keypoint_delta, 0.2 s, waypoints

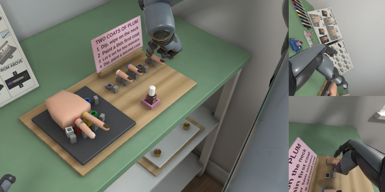R 90 633 863, -36 89 30, 86 19 48, 13, tips 16 26 123, 25 67 125, 6 44 75, -13 40 66. L -212 435 251, 1 -15 99, 96 -28 -5, 96, tips 17 13 122, 29 -106 123, 6 -107 125, -18 -107 121. Base. Camera 702, 6 69 72, 100 -8 0

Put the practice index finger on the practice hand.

R497506509497500498505501502t500500500i500500500m500500500r500500500 L500500500 B500500500
